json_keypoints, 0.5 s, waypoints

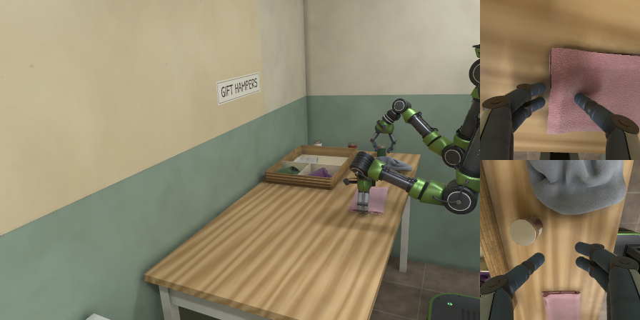R 504 -389 918, 5 1 -100, -100 -7 -5, 42, tips 0 -30 145, 12 29 147, -12 29 147. L 500 92 801, 0 -6 -100, 4 -100 6, 40, tips 0 29 145, 12 -28 147, -12 -28 146. Base. Camera 215 1605 1500, 47 -83 -29, -88 -47 -8
{"right": {"points": [498.3, -390.2, 1037.6, 535.5, -387.1, 919.3, 473.3, -391.5, 916.1], "thumb": [0.0, -30.3, 145.2], "index": [11.5, 29.1, 146.8], "middle": [-11.5, 29.4, 146.9]}, "left": {"points": [499.5, 99.6, 920.8, 501.2, 62.4, 802.9, 498.6, 122.0, 799.2], "thumb": [0.0, 29.0, 145.5], "index": [11.5, -27.9, 146.6], "middle": [-11.5, -27.9, 146.4]}, "base": [0.0, 0.0, 0.000]}

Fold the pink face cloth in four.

{"right": {"points": [498.3, -390.2, 1037.6, 535.3, -387.1, 919.3, 473.5, -391.5, 916.1], "thumb": [0.0, -30.5, 145.2], "index": [11.5, 28.3, 146.0], "middle": [-11.5, 29.3, 146.4]}, "left": {"points": [498.9, 101.3, 915.8, 501.3, 64.3, 798.9, 499.1, 114.8, 793.9], "thumb": [0.0, 24.5, 145.2], "index": [11.5, -22.9, 146.6], "middle": [-11.5, -22.9, 146.4]}}
